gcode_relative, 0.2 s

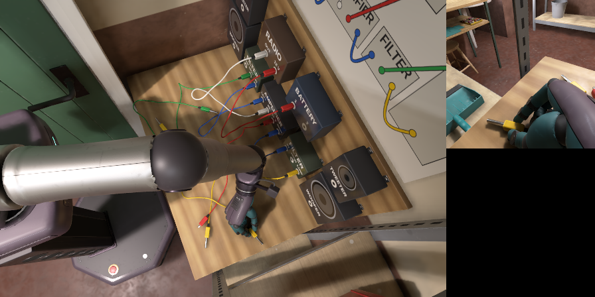R 520 -258 14, 21 -61 -76, -94 -33 0, 2, tips 16 34 125, 16 58 127, 6 44 74, -10 40 66, -21 39 60. Base. Camera 404 -233 892, 15 27 -95, 92 -38 4

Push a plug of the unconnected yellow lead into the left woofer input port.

G91 G1 X0.0 Y0.0 Z0.0 A0.0 B0.0 C0.0 S0.0
M100 (thumb) 1.3 13.0 -5.4
M100 (index) 2.7 -12.7 -6.7
M100 (middle) -0.2 0.0 -2.4
M100 (ring) 0.1 0.0 -2.2
M100 (little) 0.4 0.0 -1.5
